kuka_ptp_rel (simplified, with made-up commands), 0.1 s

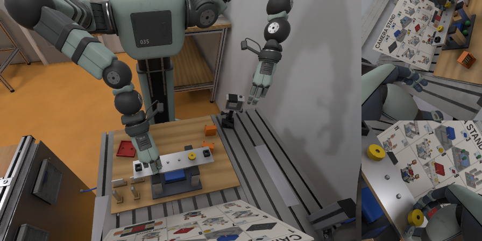R joints 119 15 45 98 36 11 -22, 565 -69 135, -1 -1 -100, 97 24 -1, 25, tips 12 20 104, 20 58 105, 5 58 104, -8 36 47. L joints 171 43 -9 126 9 -11 -62, 436 293 225, 0 1 -100, -86 52 0, 44, tips 13 -11 104, 20 -68 105, 5 -68 105, -8 -34 55. Torso joints 746. Base. Camera 844 -40 635, -65 13 -75, 20 98 0

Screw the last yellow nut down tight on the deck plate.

R: PTP_REL {A1 -0.75, A2 1.93, A3 -1.99, A4 -2.88, A5 -7.42, A6 -8.26, A7 -12.88}
R: GRIP(26.1)
R: SET_middle({middle_x 0.0, middle_y 0.7, middle_z 1.0})
L: PTP_REL {A1 -0.04, A2 -0.04, A3 0.07, A4 0.01, A5 0.01, A6 0.02, A7 0.05}
L: GRIP(44.6)
